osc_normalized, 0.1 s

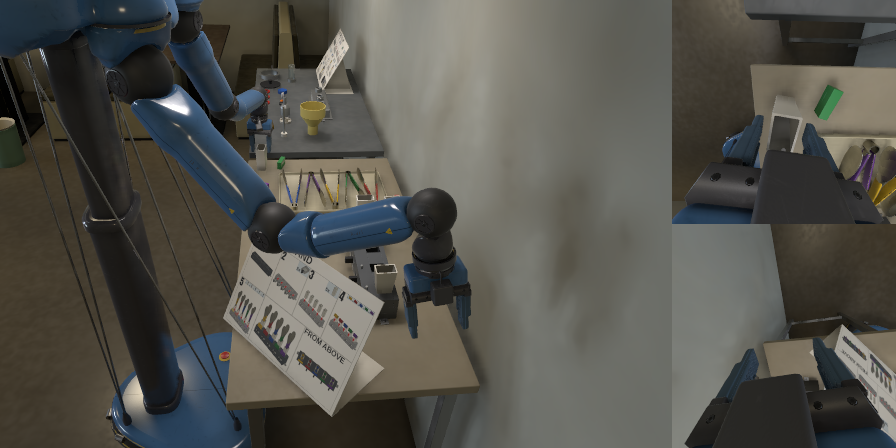R 591 -549 376, 18 -12 -98, -98 -1 -17, 79. L 246 700 94, 0 0 -100, 99 -16 0, 57. Base. Camera 328 -1095 992, 11 81 -58, 99 -11 4

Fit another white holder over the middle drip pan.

[0.000, 0.000, 0.000, 0.000, 0.000, 0.000, -0.68, 0.000, 0.000, -0.008, 0.000, 0.000, 0.000, -0.21, 0.000, 0.000, 0.000]
